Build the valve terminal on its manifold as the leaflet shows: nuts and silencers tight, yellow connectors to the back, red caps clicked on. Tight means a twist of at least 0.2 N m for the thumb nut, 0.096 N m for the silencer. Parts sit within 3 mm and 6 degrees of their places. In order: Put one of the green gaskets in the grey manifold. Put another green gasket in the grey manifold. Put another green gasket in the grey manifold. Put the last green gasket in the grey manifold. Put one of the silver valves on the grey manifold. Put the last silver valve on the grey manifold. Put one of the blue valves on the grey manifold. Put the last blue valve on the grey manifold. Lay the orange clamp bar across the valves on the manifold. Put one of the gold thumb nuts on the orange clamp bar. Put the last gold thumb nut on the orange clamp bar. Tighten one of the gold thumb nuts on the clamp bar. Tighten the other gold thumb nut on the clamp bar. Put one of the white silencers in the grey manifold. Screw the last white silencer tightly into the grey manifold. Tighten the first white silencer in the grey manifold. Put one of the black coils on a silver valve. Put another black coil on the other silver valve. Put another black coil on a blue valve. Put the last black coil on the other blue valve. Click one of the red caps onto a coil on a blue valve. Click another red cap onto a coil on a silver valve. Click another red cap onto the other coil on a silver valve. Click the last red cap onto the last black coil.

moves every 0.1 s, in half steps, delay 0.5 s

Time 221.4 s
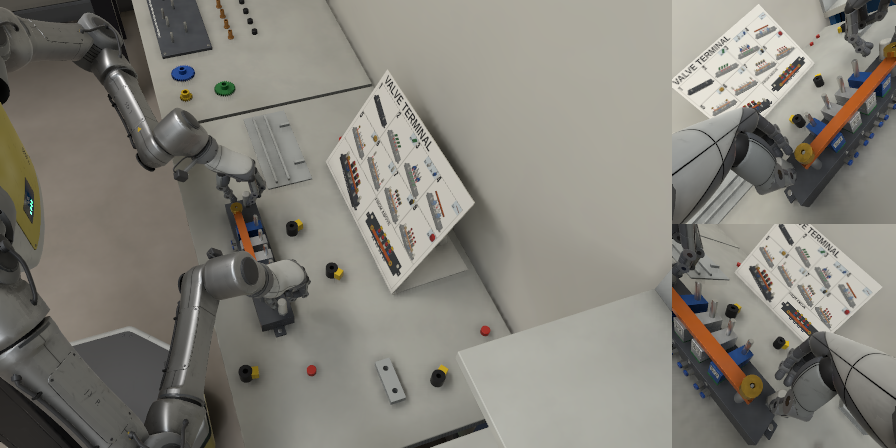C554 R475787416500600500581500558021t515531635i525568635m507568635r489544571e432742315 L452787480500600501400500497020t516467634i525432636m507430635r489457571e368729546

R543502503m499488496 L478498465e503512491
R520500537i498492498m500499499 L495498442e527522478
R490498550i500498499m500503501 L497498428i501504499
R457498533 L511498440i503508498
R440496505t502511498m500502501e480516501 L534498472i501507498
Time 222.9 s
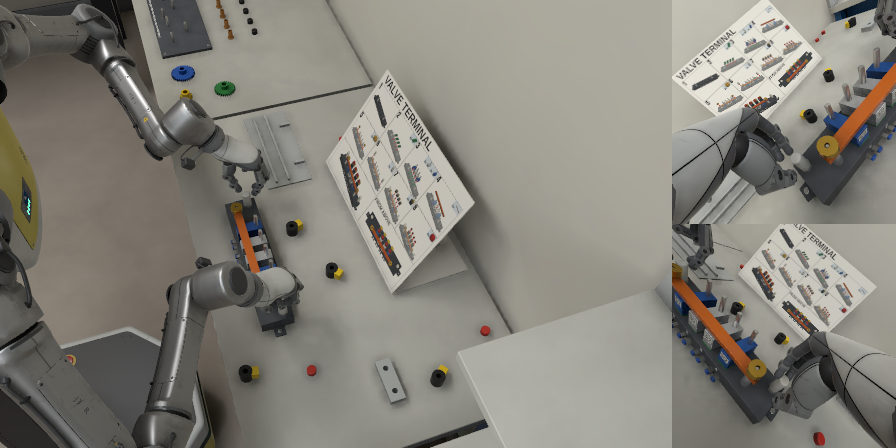C554 R475786411500600501580500560024t516533634i529570635m507576637r489544571e432738309 L450787491500600500400500497020t516468634i526431636m507432635r489457571e361725551

R458496480t501506499 L515496528500494500500i501500500m501507498
R497500466t500501500 L509496521500480500500i500499500m500506497
R523502456m499493498 L505496503500458500500m500504498
R532502446t500499500m498490497 L501494496500438500500m499500500e516554449
R520502473m497487496 L501492492500438500500m500498501
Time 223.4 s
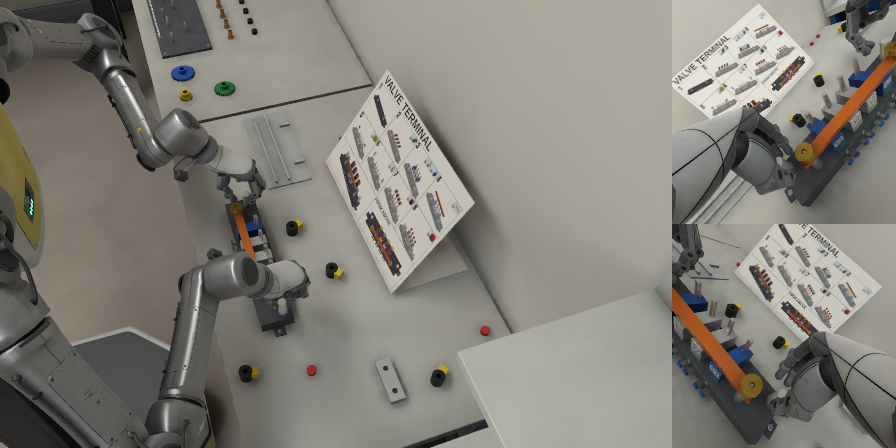C554 R477787416500600500582500558023t515528635i525568635m507567635r489544571e433742316 L451787481500600501400500497022t516467634i525432635m506426637r489457571e365730547

R511502508m498488496 L499492492502450500500
R501500530500494500500i497490498m500499500 L499494496502468500500
R497496521500480500500i499491498m501503501
R497494507500446500500m501504501
R496494501500406500500i501500500e580386457 L498498498
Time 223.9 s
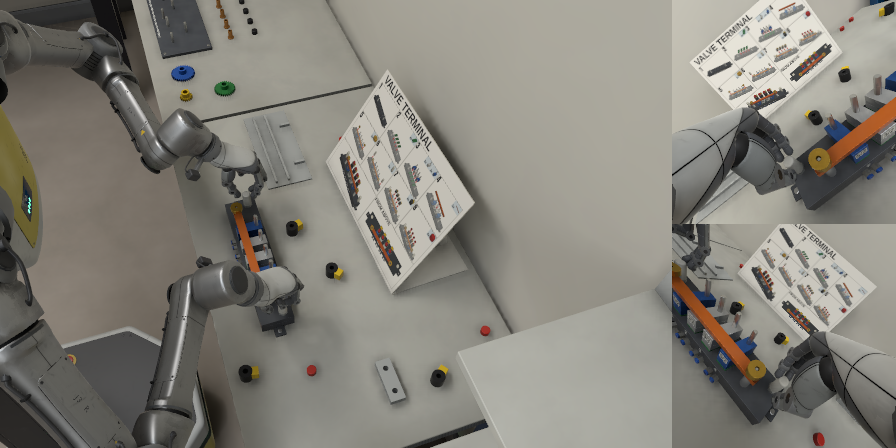C554 R476786410500600500581499559025t516533634i528577637m507571636r489544571e431738308 L453786486500600499406500465019t516467634i526432635m506433635r489457571e367737540

R499494496500392500500i500503501
R503492495500402502500i500503501
R503490495502434502500
hold
L496498501
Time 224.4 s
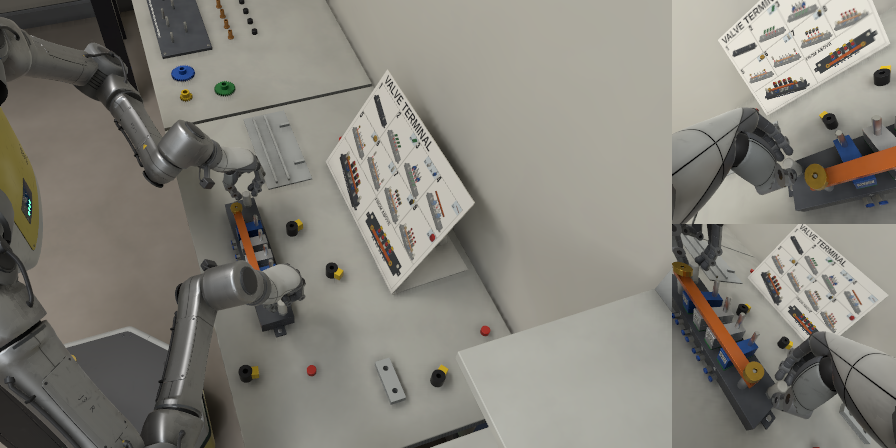C554 R476787413500600500570500572018t516533634i525566634m507568635r489544571e436735309 L453785485500600500414500448019t516467634i526432635m507432635r489457571e369741536

R498496500500500502500
R500498500
hold
hold
hold
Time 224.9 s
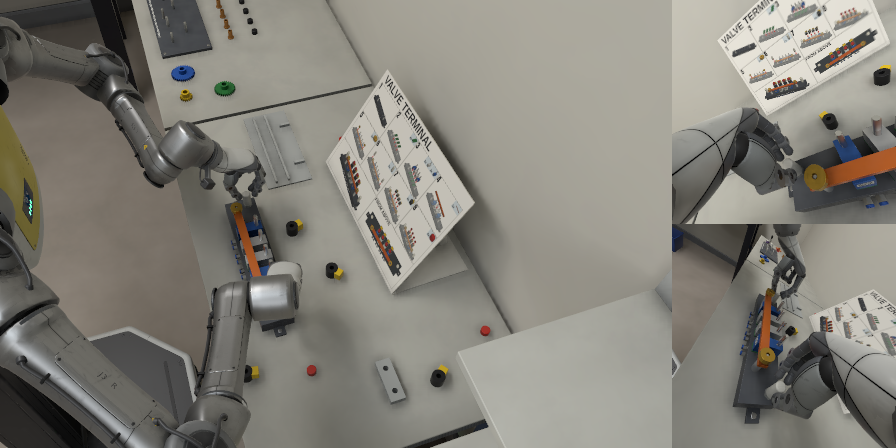C554 R477786413501600500508500600020t516533634i525569635m507569635r489544571e455709306 L453785485500600500414500448019t516467634i526432635m507432635r489457571e369741535

hold
R496498503
hold
hold
hold
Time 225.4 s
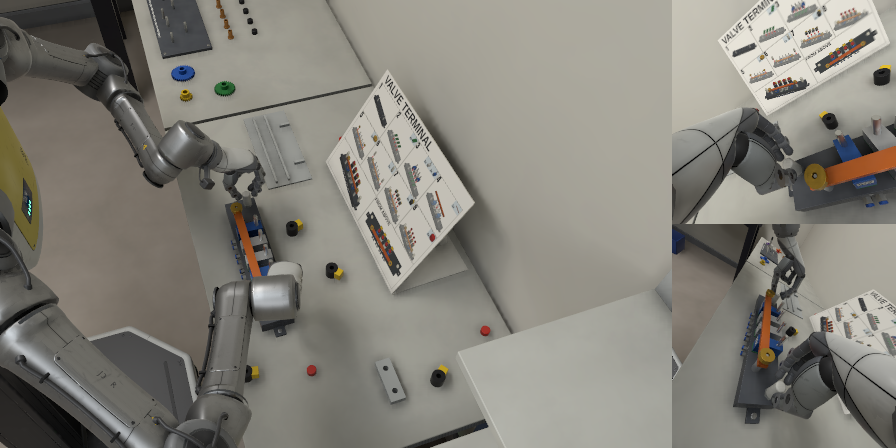C554 R477786413500600500508500600020t516533634i525569635m507569635r489544571e455708307 L453785485500600500414500448019t516467634i526432635m507432635r489457571e369741535

Rt500502500i500498500m500498500 Lt500498500i500501500m500502500
Rt501505500i500495500m500495500 Lt501495500i500504500m500505500
Ri500495500
Rt501504500i500495500m500495500 Lt501495500i500504500m500505500
Rt500499500i500495500m500501500 Lt500498500i500504500m500499500
Ri500494500m500501500 Lt500501500i500504501m500499500
Rt501512497i499495498m499494498r500500499 Li500505500
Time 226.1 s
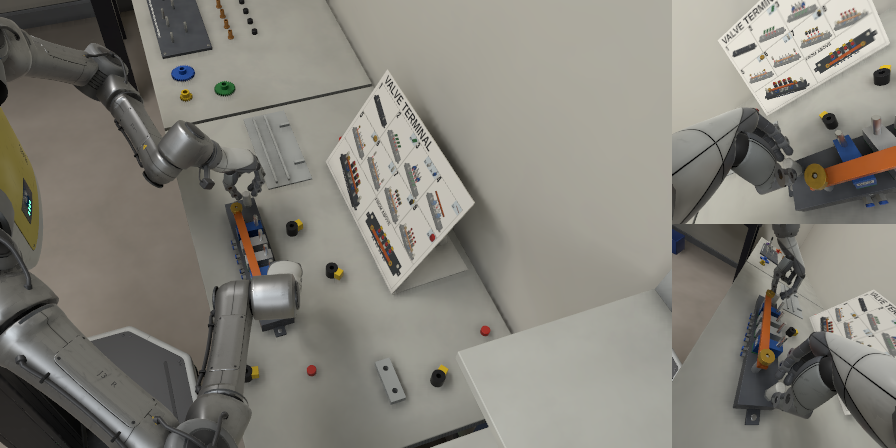C554 R477786413500600500508500600015t516535634i525566636m507567635r489544571e455708307 L453785485500600500414500448015t516465634i526433635m507434635r489457571e369741535

Rt503527490i497488494m499486494r500500497 Lt501491497i499503498m500505498r500500499
Rt503527490i497488494m499486494 Lt501490497r500500498
R500498500500502500500t501519493i498492497m500490496r500500497 L498500500500502500500t501492498i499502498
R500500500500504500500t500510496i500498499m500492496r500500497 L498500500500504500500t500494499r500499498
R500500500500506500500t499504499i500501500m500494497r500500497 L498500500500506500500t500495499m500505499
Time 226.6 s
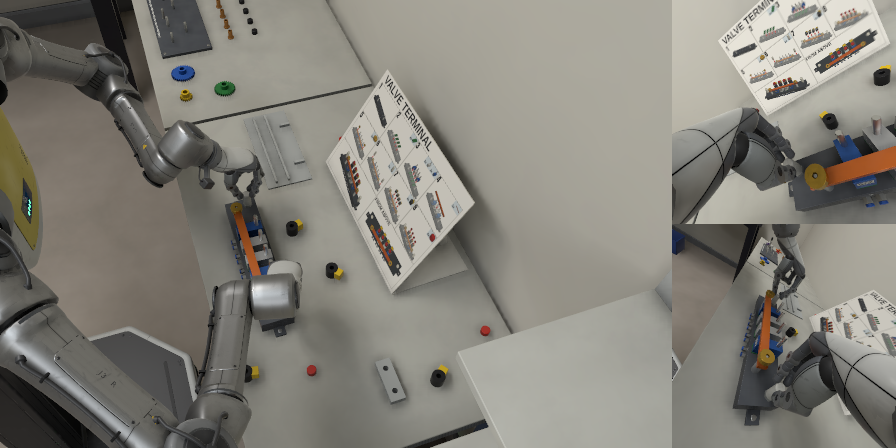C554 R477786413500600500508500600012t516535634i526561636m507566636r489544571e455708307 L453785485500600500414500448011t516463635i526438636m507434636r489457571e369741536

R500500500500506500500t499502499m500495497 L500500500500506500500t500495499
R500500500500506500500t499503500r500500501 L500500500500506500500t500495498r500500499
R498502500500508500500t499503499m500495498 L498502500500508500500t500495498
R498504500500512500500t499504499i500501501 L498504500500512500500t500494498i500501500
R498504500500520500500t498504499r500500501 L498504500500520500500t499494499m499504498
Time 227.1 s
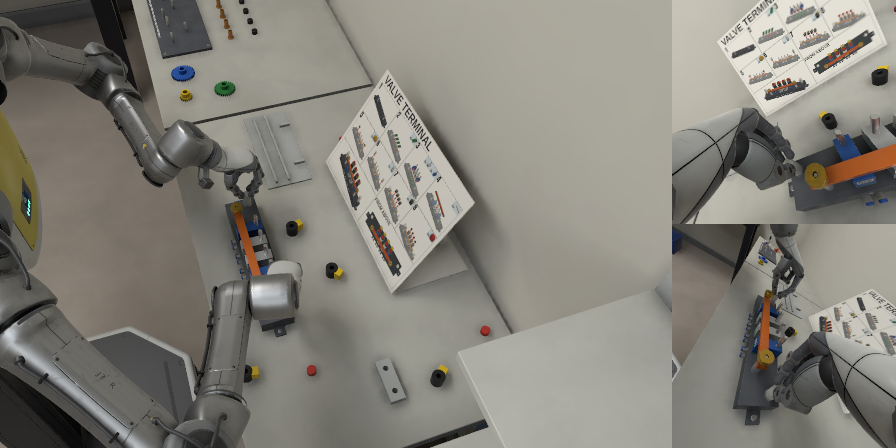C554 R477785413500600500511500599004t517541633i525558634m507564635r489544566e455709307 L453785485500600500413500451006t517460634i526439634m507436635r489456569e369740536

R498506500500534500500t498504498 L498506500500534500500t499494499e495468533
R498508500500548500500t498504498 L498506500500548500500t499494499
R498510500500562500500t498505498 L498508500498562500500t499495498
R498510500498574498500t498505499 L498510502498572502500t499495498
R498510500498580498500t498505499 L499510504498578500500t499495498m501505498e504418554
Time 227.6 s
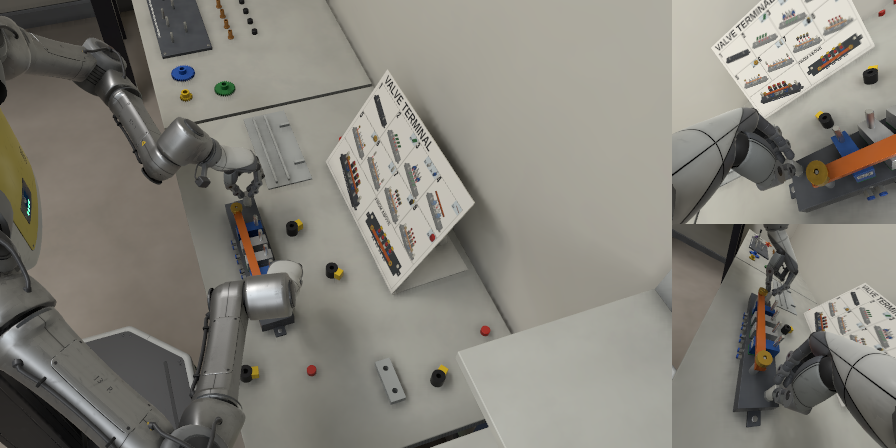C554 R477785413500600500518500598006t517539634i525559634m507564635r489544567e453711306 L453785485500600500410501457006t517460634i526440634m507436636r489456568e368739538

R498508500500576500500t498505499 L499508504498576500500t498495499
R498508498500562500500t498505498i501502500 L499508506498560500500t498495499
R500508498498544498500t497505499 L499508504498542500500t498495499
R498508498498522498500t497505499 L499508506500522500500t498495499
R498508498498508500500t497505499m499494498 Lt498495499
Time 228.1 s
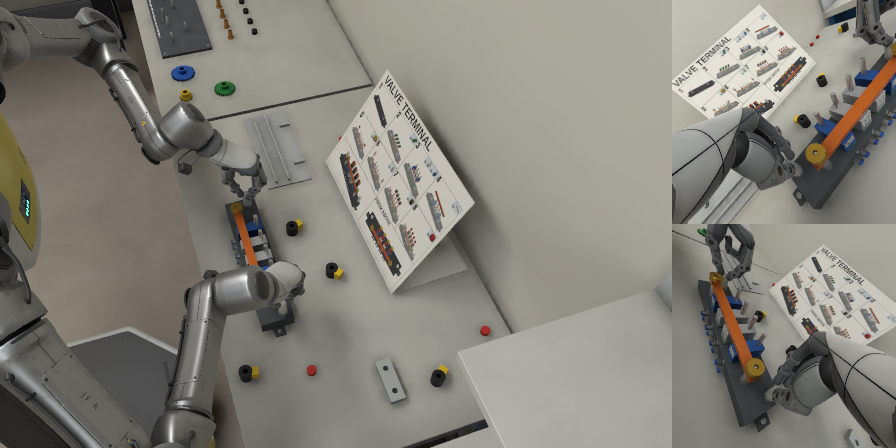C554 R476785414500600500569500572006t517539634i525558634m507564635r489544568e438734309 L453786485500600501401500514005t517459633i526440634m506436635r489456568e367722551

Rt497505499 Lt498496499
Rt497505499 Lt498496499
R498506498t498503499m500496498 L501508504t499497499m500503499
R498502498t500501500m500499500 L501502504t500499500m500501500
R500496498t500499500m500501500 L501498504t500501500m500499500
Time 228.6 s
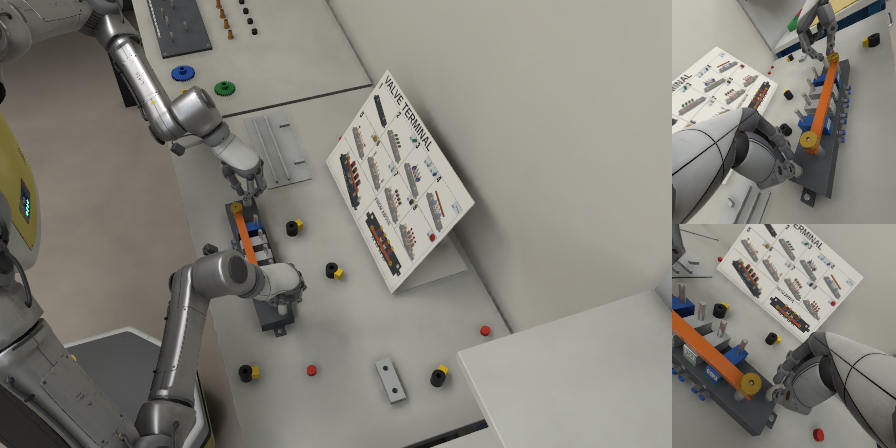C554 R477785414500600501589499546007t517539634i526559634m507564635r489544568e431744316 L452785485501600500411501545005t517459634i525441634m507436635r489456568e370712556

R500494498i500501500e508492499 L500496502i500499500
R498494498t500499500i500501500m500501500 L500494502t500501500i500498500m500499500
R498494498t500499500i500502500m500502500 L500492500500500500500t500501500i500498500m500498500
R498494500t499496500i500505500m500504500 Lt499504500i500496500m500496500
R498494500t499496500i500506501m500502500r500500502 L498494498t499505500i500495500m500497500
R498494500i500505501m500501500r500500503 L498494498i500495501m500499500r500500502
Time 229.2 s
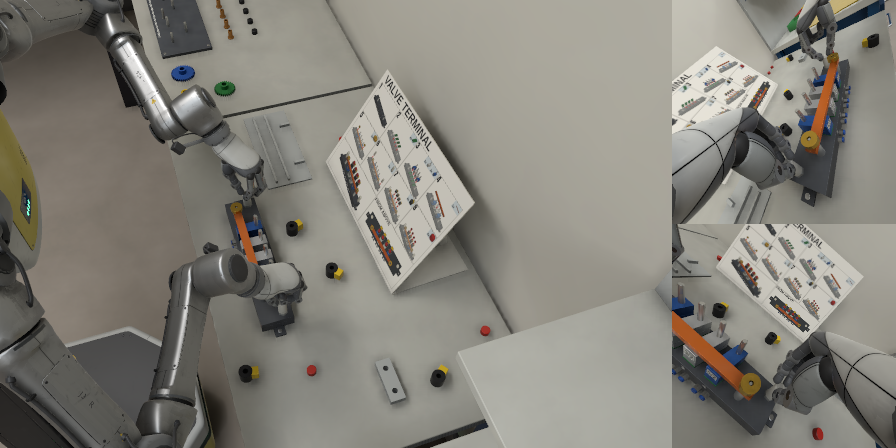C554 R477785413500600500589500546008t516538634i526560634m507565635r489544568e431744316 L453785485500600500411500545006t517460634i525441634m507435635r489456568e370711557

R498496498t500498500i500503501 Lt500503500i500496501r500501503
hold
Ri500501500r500500501
Li500499500r500500501
hold
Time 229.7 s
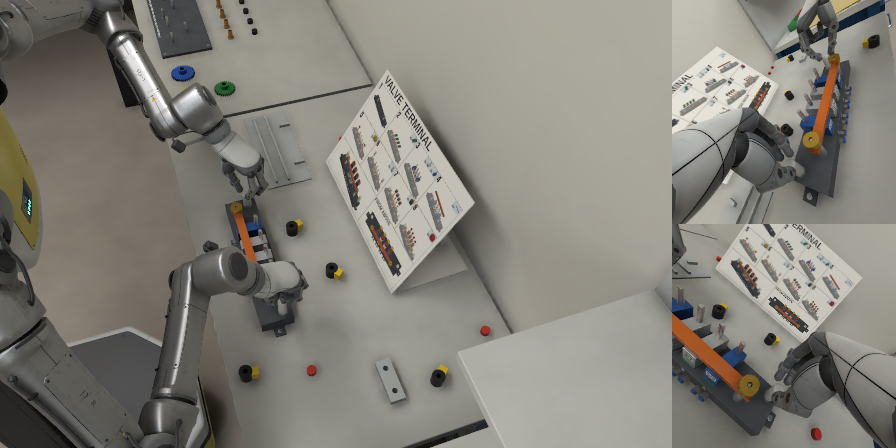C554 R477784414500600500589500546017t516534634i526567635m507569635r489544569e432743316 L453784485500600500411500545016t516465634i525434634m507431635r489456568e370710557

hold
hold
R500500498
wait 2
R498500498500488500500 L498500500500488500500
R498504498500472500500 L498504500500472500500
R498504498500442500500 L497506496500444500500
R497504496500420500500 L499506496502420500500e487588454
R499502494502424500500 L500504498502422500500
R501502494502442500500 L500504498502440500500
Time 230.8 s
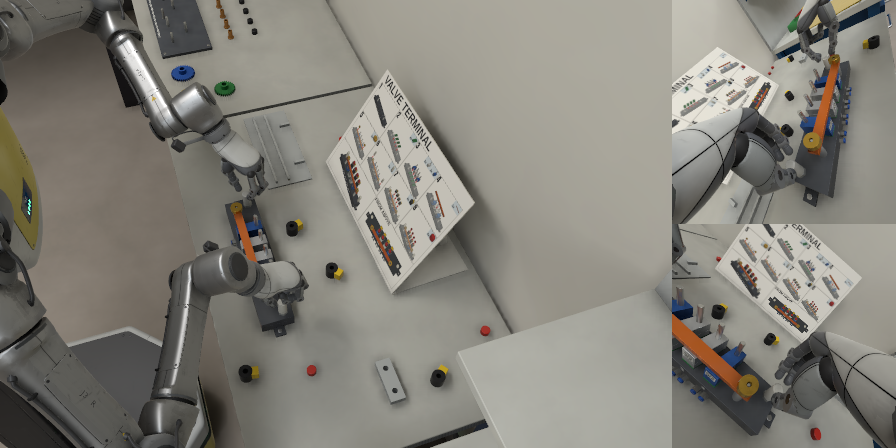C554 R477784413500600500588500548019t516533634i526568635m507569635r489544571e433742315 L453784485500600500409500542019t516467634i525432635m507432635r489457571e369711557

R500502498502468502500 L498504498502468500500
R500498500502488502500 L496502501502488500500
hold
L498498500
Rt500501500i500498500m500498500 Lm500501500
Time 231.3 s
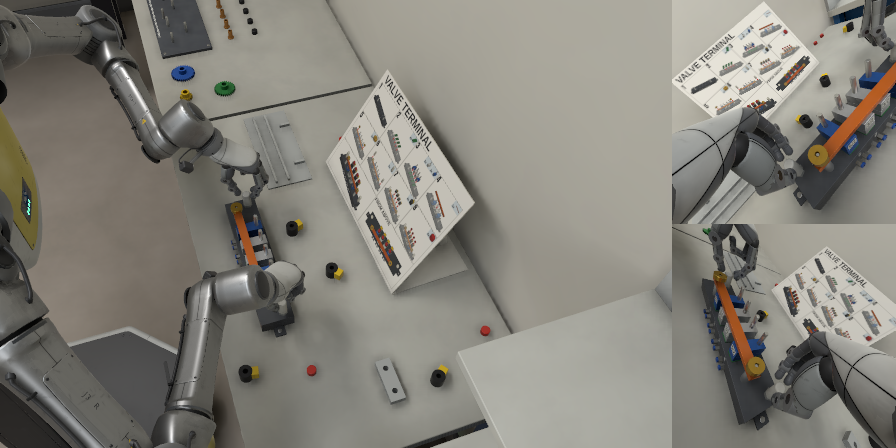C554 R477786413501600499548500588019t516533634i526568635m507569635r489544571e443725306 L453785485500600499401500487019t516467634i525431635m507432635r489457571e366729547

Rt501504500i500495500m500495500 Lt501497500i500504500m500505500
Ri500495500m500495500
Rt501504500i500495500m500495500 Lt500497500i500504500m500505500
Rt501504501i500499500m500500499 Lt500497501i500504500m500499500
Rt500506498i499496499m500496498 Li500504501m500499500
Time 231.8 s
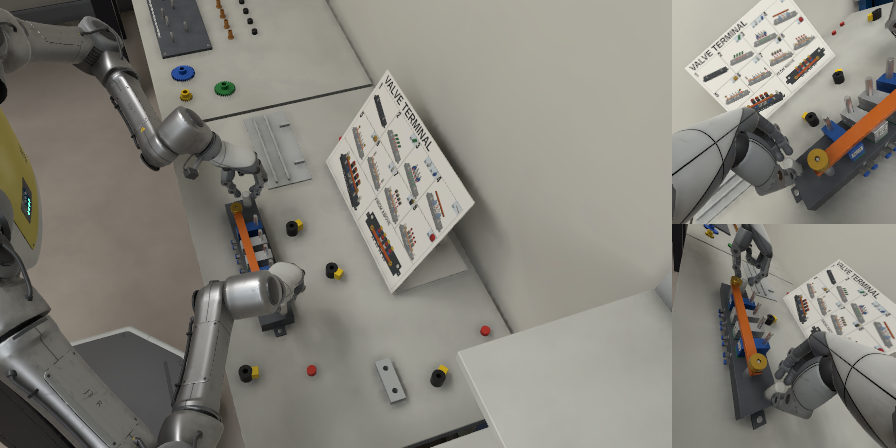C554 R477785413500600500544500590019t516533634i526568635m507569635r489544571e444723305 L453785485500600500402500482019t516467634i525431635m507432635r489457571e367731545

Rt501512496i498494498m500493497r500500498 Lt500502500i500504500
Rt500505498i499496499m500496499r500500497 Lt501492497i499503498m500504498
Rt500505499i499494499m500494499 Lt501491497i499503498m500505498r500500498
R496500501500502500500t500505499 L498500498500502500500t501492499
R496502501500504500500t500505498i499495498 L498500500500504498500t500494499r500499497
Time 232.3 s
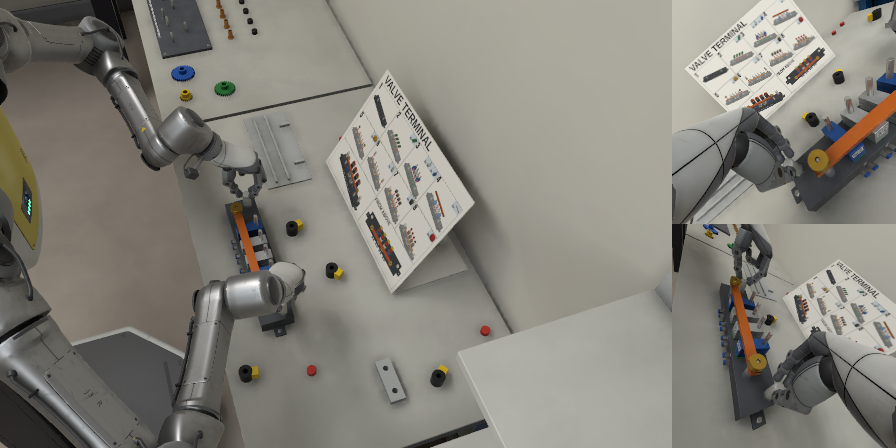C554 R477785413500600500544500590011t516537635i526564636m507565635r489544571e444723305 L453785485500600500402500482011t516463635i526437635m507435636r489457571e367730545

R496502499500506500500t500506498 L498500500500506498500t500494498
R496502499498506500500t500507498i500498499 L498500500500506500500t500494498
R496502499498506500500t500506499 L498500500500506500500t500495498
R496502499500506500500t500505498m499495497 L498500500500508500500t500495499
R496504499500510500500t500506498 L498502498500512500500t500494498
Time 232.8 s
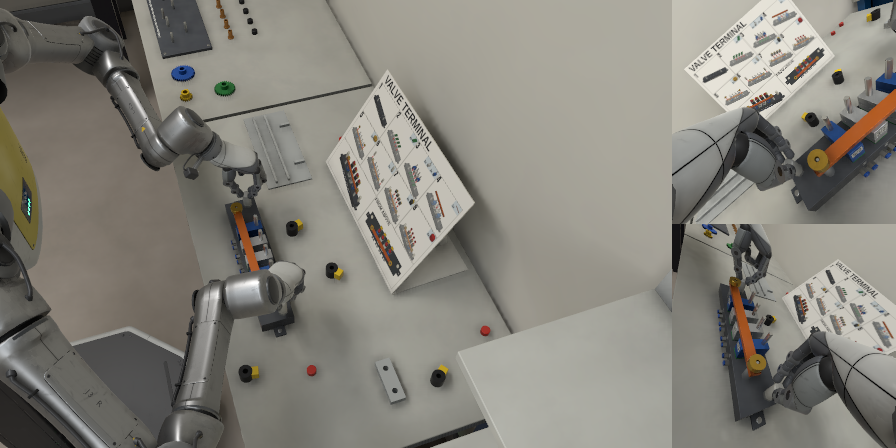C554 R477785413500600501545499589007t517538634i525561636m507563636r489544568e444724305 L453785485500600500401500483008t517461634i525439635m507436635r489456569e367730546

R496506499500518500500t500505498 L498502498500518500500t500494499
R496506501500530500500t499505499e480536513 L498504500500530500500t500494498
R496508501500542500500t499505499 L498506500500542500500t499495499
R498508500498554500500t499505499 L498508500500554500500t499495499
R498510500498560500500t499506498 L498508500500558500500t499495499e517436532
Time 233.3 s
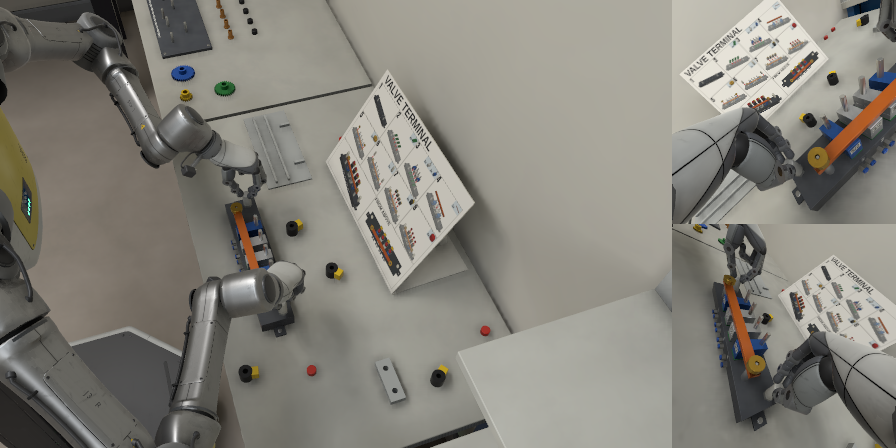C554 R477785413500600500550500586006t517539634i526560635m507563636r489544568e442726306 L453785485500600500400500491007t517461634i525439635m507436635r489456568e366728547

R498510498498552500500t499506498i500501500m500494498 L498508502498550500500t499495498
R498510498498538500500t499506498 L499508504498536502500t499495498i500501500
R498510498498520500500t499505499 L501508504498520502500t499495499m500504499
Rt499505499 Lt499495499
Rt499506499 L498508502500502500500t499495499
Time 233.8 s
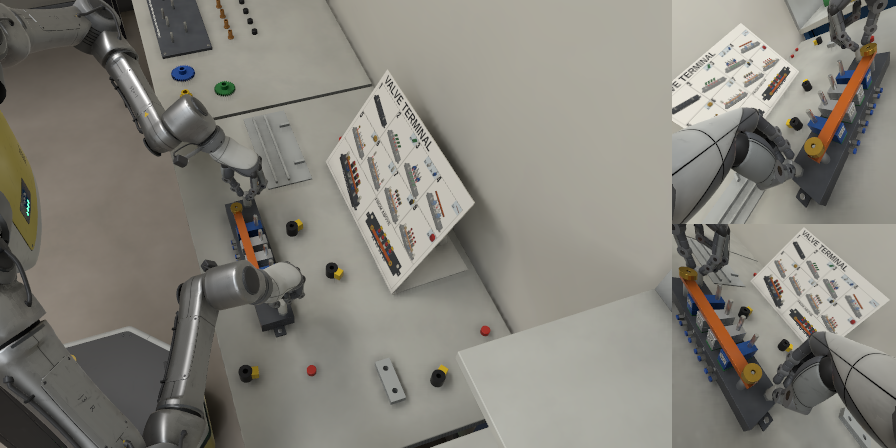C554 R477785413500600501576500565006t517539634i526559635m507563635r489544568e436735310 L453785485501600501403501524007t517461634i525439635m507436635r489456568e367721552

R498508498500502500500t499506499 Lt499495499
Rt499506498 L500508502t498495499
Rt499506498 Lt498495499
Rt499504499m500494498 Lt499496499m500503499
R500504498t500501500m500498499 L500502502t500499500i500501500m500501500
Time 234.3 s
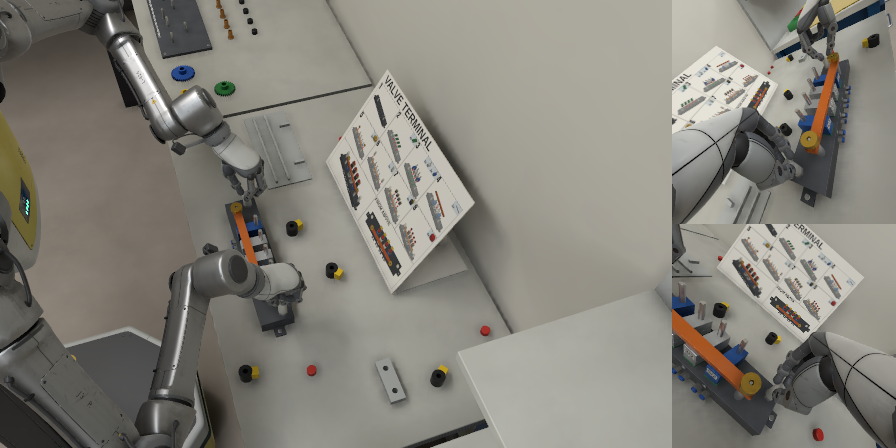C554 R477785413500600500588500547006t517539634i526559634m507564636r489544568e431744316 L453785485501600500411501545007t517461634i525440635m507436635r489456568e370711557

R498498498t500499500m500501500 L500498502t500501500i500499500m500499500
R498496498i500501500 L500496502
R498494498t500499500i500501500m500501500 L498492502t500501500i500498500m500498500
R498494498t500499500i500502500m500501500 L498492500t500501500
R498494498t499497500i500504500m500503500 L498494498t500503500i500497500m500497500
R498494498t499495500i500506501m500503500r500500502 L497496496t499504500i500495500m500497500r500500502
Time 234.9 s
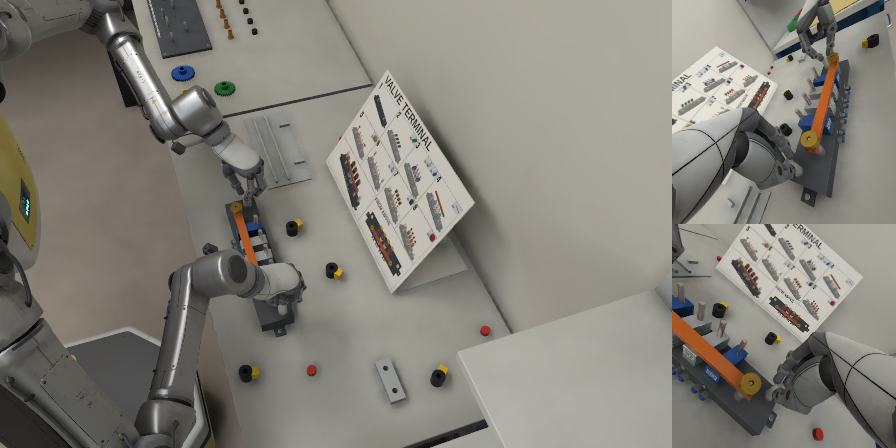C554 R477785413500600500589499546008t517538634i526560635m507565636r489544568e431744316 L453785485500600500411500545007t517461634i525439635m506436635r489456568e370711557

R500494498i500506501 L498494498t499504500i500495500r500501502
Rr500500502 Lr500501502
Lr500500502
Rr500500501 Lr500500501
hold
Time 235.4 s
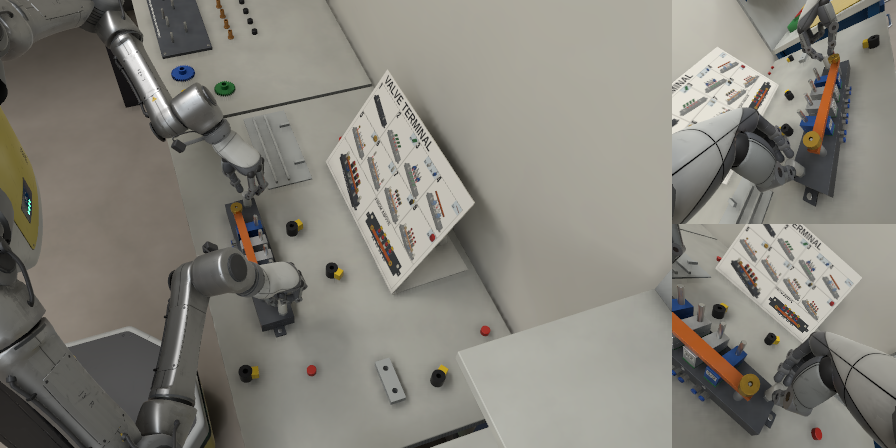C554 R476784413500600500589500546015t516535634i526564635m507568636r489544569e431744316 L453784485500600500411500545015t516465634i525435635m506432635r489456568e370710557

L498498498t500502500i500498500m500498500
L498492498t499504500i500496500m500496500
L498484498
L500478498
L498474498
L498476500
L498480500
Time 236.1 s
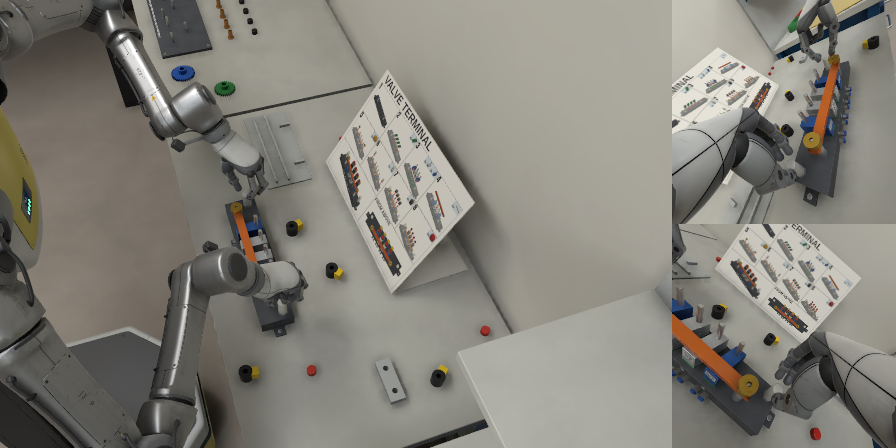C554 R477784413500600500589500546020t516533634i526568635m507569636r489544571e431743316 L453783485500600500411500545023t515469634i525430635m507429635r489457571e370709557

hold
L500496498
hold
hold
R498488498t500499500i500502500m500501499 L500486498t500502500i500498500m500498500
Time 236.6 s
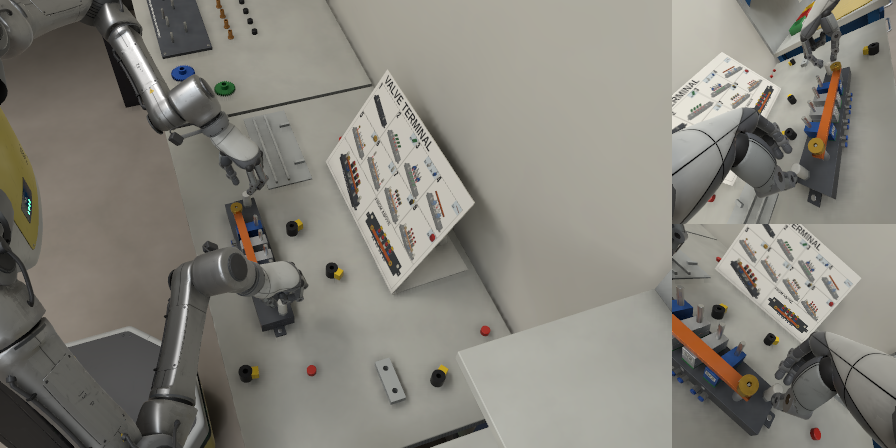C554 R477784413500600500589500546020t516533634i526568635m507569636r489544571e431743316 L453778485500600500411500545027t515471634i525428635m507428635r489457571e370706559

R500478498500498500500t499496500i500504500m500504499 L505476493t499505500i500494500m500495500
R506464489500494500500 L521472479500502500500t499508500i500491500m500492500
R516456475500488500500e530458469 L542476459t499509500i500491500m500491500
R533452454500480500500 L562488442500504500500
R549454438500470500500 L574498432500506500500e592516451
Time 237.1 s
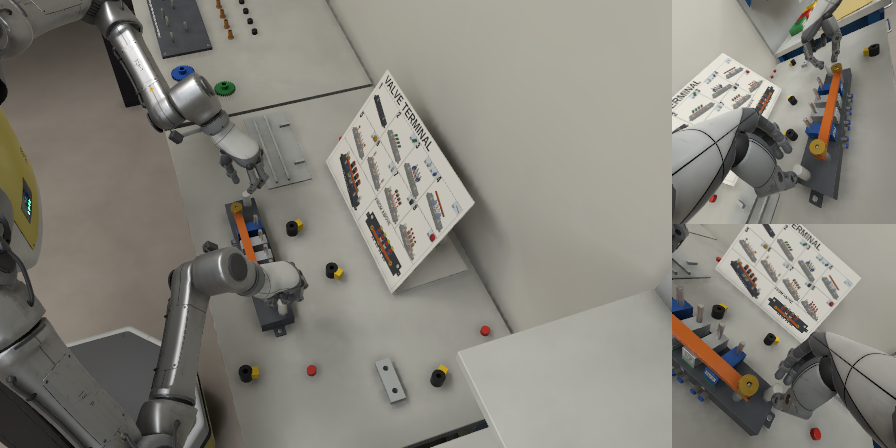C554 R477784413500600500589500546020t516533634i526568635m507569636r489544571e431743316 L453777485500600500411500545027t515471634i525428635m507427635r489457571e371706559

R557458426500464502500 L578506427e594516443
R559464422500464502500 L578512427502504500500
R559470422500464500500 L576518429500504498500
R555478425502464500500 L576522429500504498500
R551490435502468500500 L574526432500504498500
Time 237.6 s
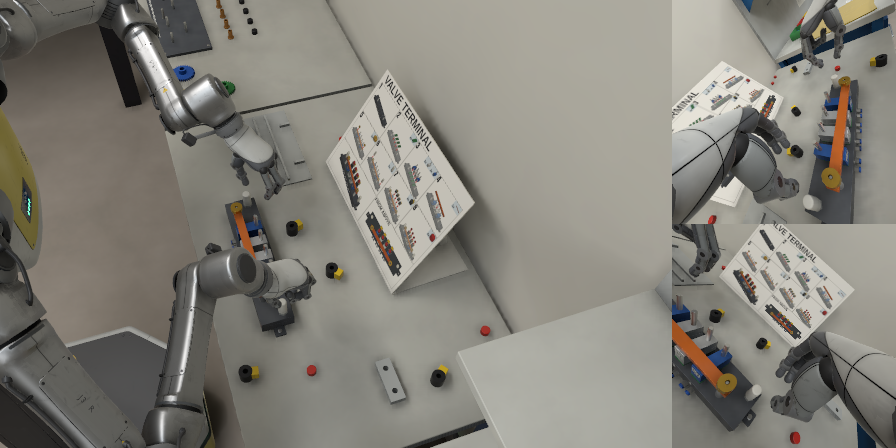C554 R482774407501600500583500555027t515529634i526572635m507573635r489544571e436735310 L463773477500600500412500547048t513481634i525417635m507417635r489457571e381705555

R542504447502474500500 L575530434500506498500
R527512467500484500500 L573536436
R510514484 L569540439500504498500
R499508496500498500500 L555544449
L540542461499502496500e530518435
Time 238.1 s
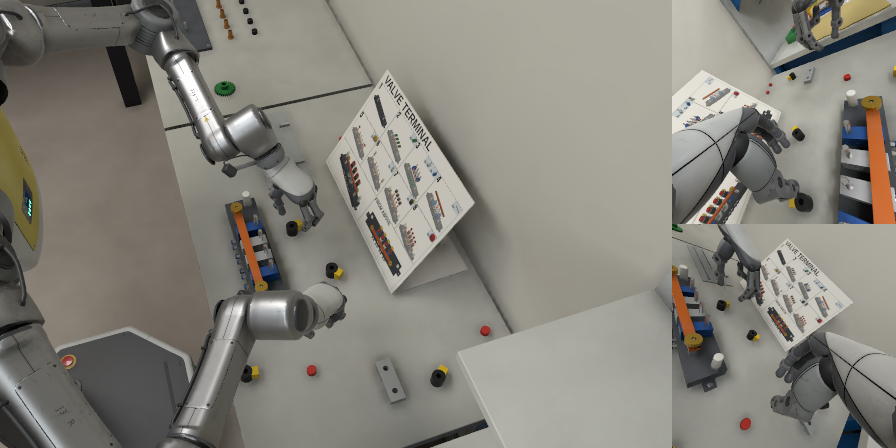C554 R498767387500600500559500581027t515529634i526572635m507573635r489544571e441705290 L486778456499600500414499551049t513482634i525417635m507416635r489457571e407711535

L523534478
R496498503 L509526495
L498516502500500498500
hold
hold
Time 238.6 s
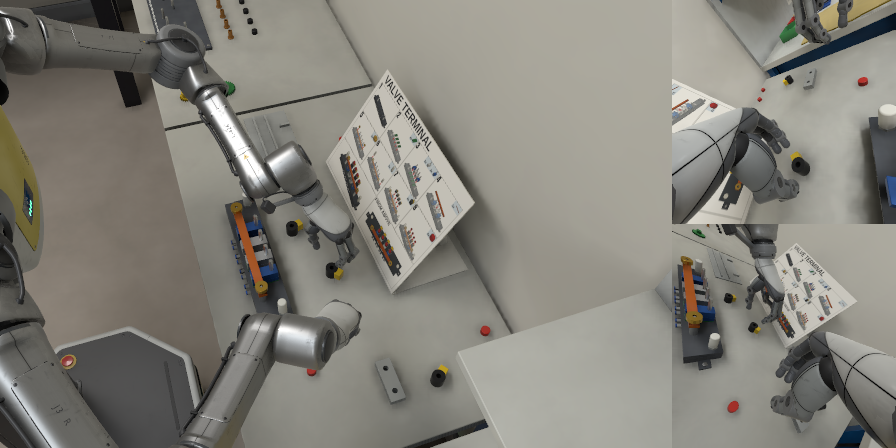C554 R502770382500600500552500585027t515529634i526572635m507573635r489544571e442701289 L503789442499600500416499554049t513482634i525417635m507416635r489457571e420716515

hold
hold
hold
L498496502
R497496505 L497496505
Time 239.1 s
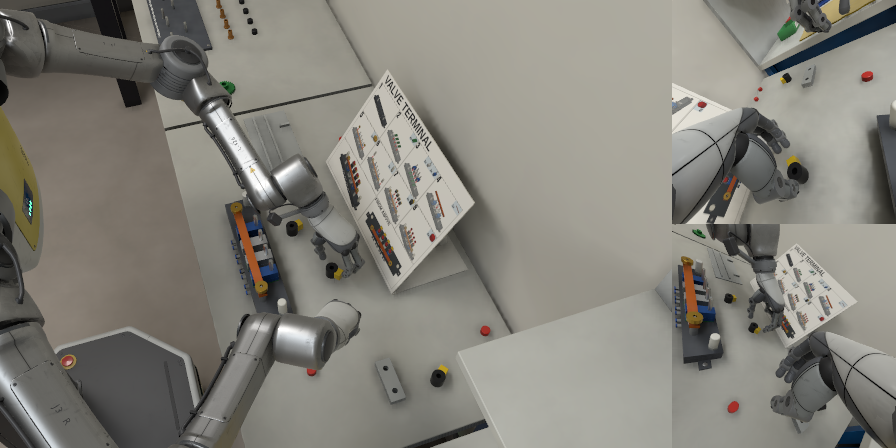C554 R502770382500600500552500585027t515529634i526572635m507573635r489544571e442701289 L505793441500600500416500554049t513482634i525417635m507416635r489457571e421717512

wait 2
L498498500
hold
L498502500
L496510503
L494520503
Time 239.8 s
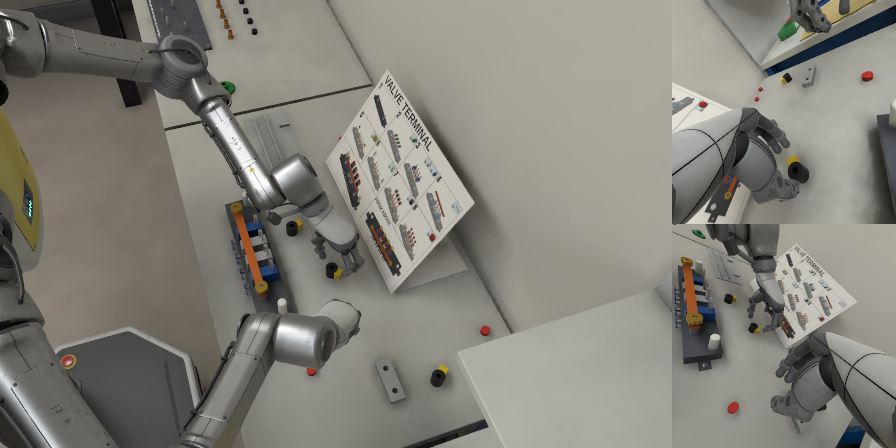C554 R502770383500600500552500585027t515529634i526572635m507573635r489544571e442701289 L505793441500600500416500554049t513482634i525417635m507416635r489457571e421717513

L494524501
L496522501500498500500
L496516501
L498510500
L498504502500500498500
hold
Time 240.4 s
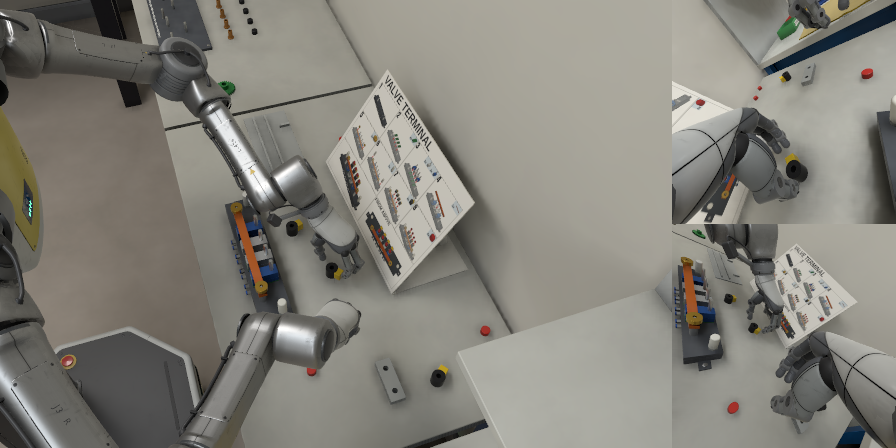C554 R502770383500600500552500585027t515529634i526572635m507573635r489544571e442701289 L505795441500600500416500554049t513482634i525417635m507416635r489457571e420719512

hold
hold
Lt501496500i500503500m500503500
Lt501494500i500504500m500505500
Li500504500
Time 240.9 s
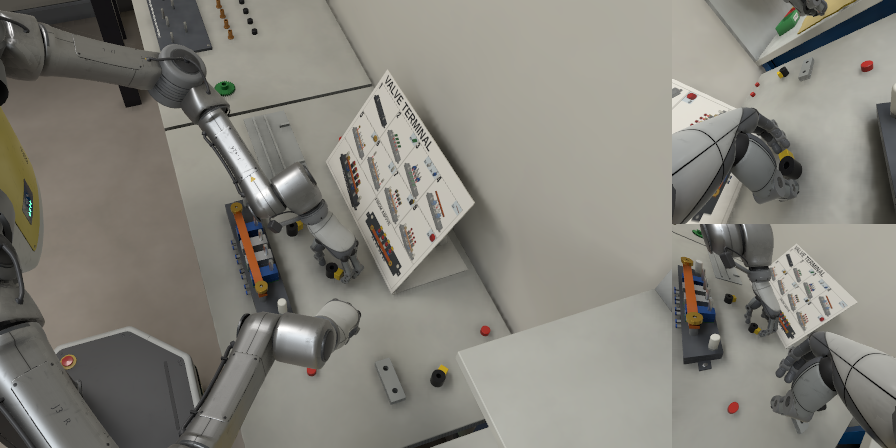C554 R502770382500600500552500585027t515529634i526572635m507573635r489544571e442701289 L504799441500600500416500554049t513482634i525417635m507416635r489457571e419722510

Lt501496500i500504500m500505500
Lt501496500i500504500m500505500
Lt500499500i500504500m500505500
Lt500498499i500499500m500500499
Lt501492499i500501500m500502499r500500499
Lt501487497i499504499m500504498r500500497
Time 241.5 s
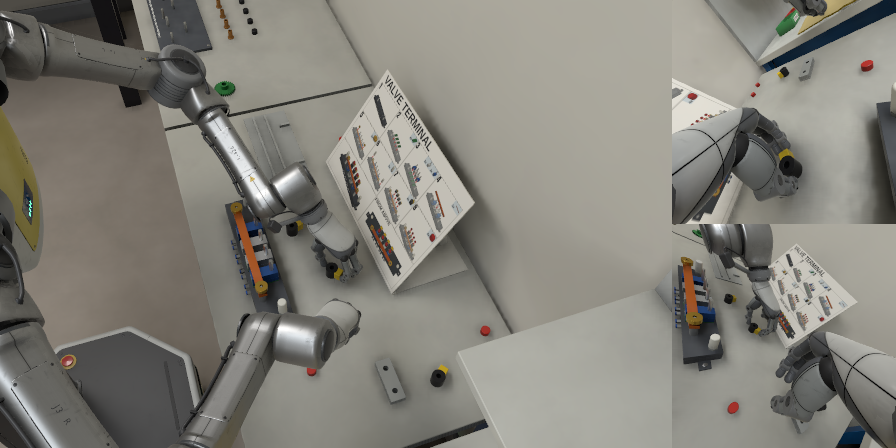C554 R502770383500600500552500585027t515529634i526572635m507573635r489544571e442701289 L504799441500600500416500554040t514477634i525420635m507421635r489457571e419722510

Lt501487498i499506499m500506499r500500497
L496494501t501488498i499507499m500507499r500500497
L496490501t501489498m500507498r500500497
L498488500t501488497r500500497
L498488500t501488497r500499497
L498488500t501488497i500506499r500499497
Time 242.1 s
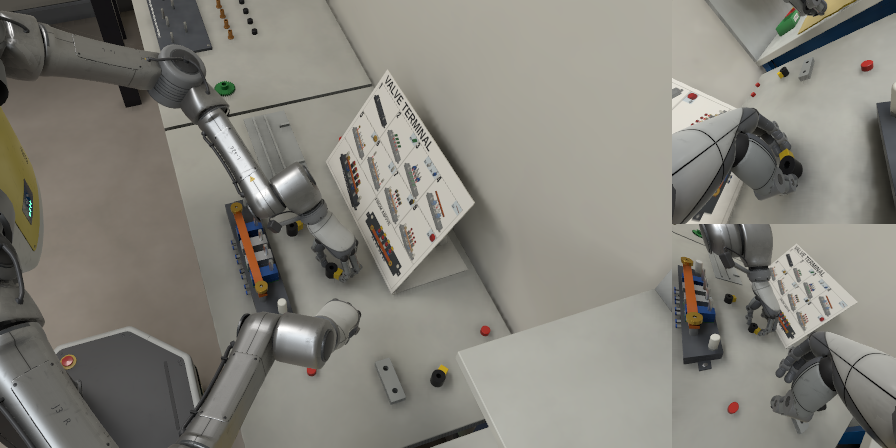C554 R502770383500600500552500585027t515529634i526572635m507573635r489544571e442701289 L504799441500600500416500554036t515474634i525422635m507423635r489457570e419722510

Lt500488498r500499497
Lt500488498r500499497
Lt500488498
Lt501487497r500499499
R496492501t499497500i500504500m500503500 L494488501500498500500t501487497r500499499
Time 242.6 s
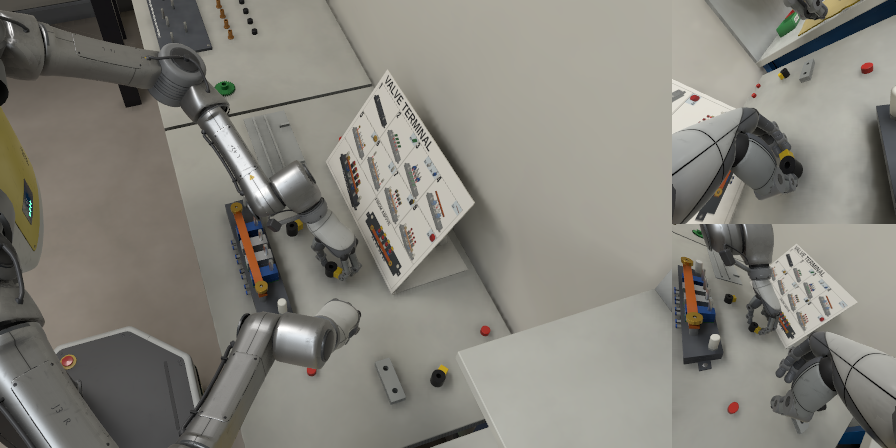C554 R502770383500600500552500585027t515529634i526572635m507573635r489544571e442701289 L504797441500600500416500554035t515474634i525423635m507424635r489456564e419721511

R494480501500502500500t499493500i500507500m500507500 L490474504500496500500t501487497
R480478501500512500500t498491500i500510500m500509500 L473456510500486500500t500488497
R457486499500524500500t499493500m500507500 L448440518498470500500t500488497
R431506499500538500500t499496500 L427430528498456500500t500488498e455516550
R411524500498550500500 L416430531498448500500t500488498e453520546
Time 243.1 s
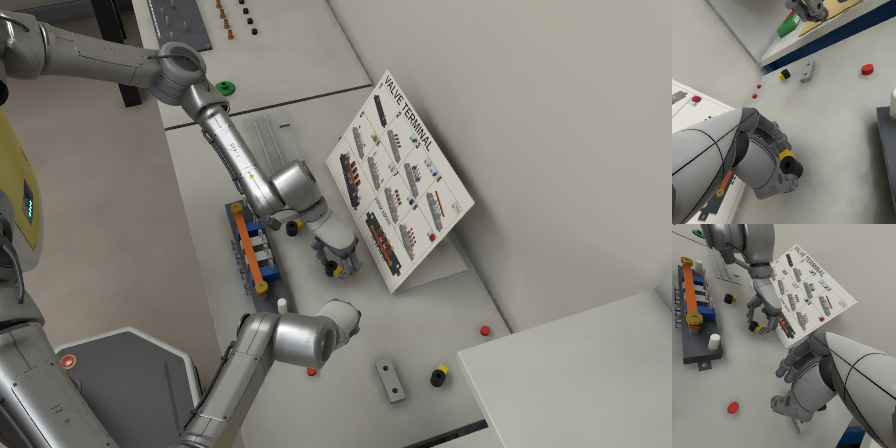C554 R502770383500600500552500585027t515529634i526572635m507573635r489544571e442701289 L504797441500600500416500554035t514474634i526423635m507424635r489454561e419721511

R401540499498558500500 L410436534498444500500t501488498
R401552499500560498500 L405444537498440502500t501487497
R407558498500558498500 L406452535500442502500t501487497
R409564498498556500500 L410466532500444502500t501487497
R419564501498548500500 L425484528500454502500t501488497e469530495
